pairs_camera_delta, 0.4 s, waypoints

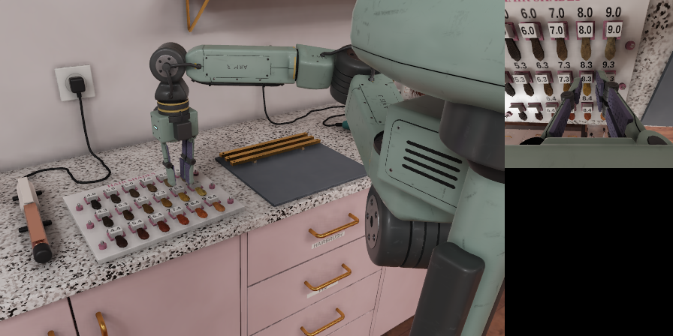R -161 15 896, -1 90 44, 82 -25 51, 23. Base. Camera 476, 1 -89 -45

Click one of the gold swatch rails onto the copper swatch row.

position x=+73 y=-41 z=+55 rotation rx=+0.0 ry=+23.6 rz=+11.5 grip=-3 | base forward=+0 left=+0 turn_left=+0.0
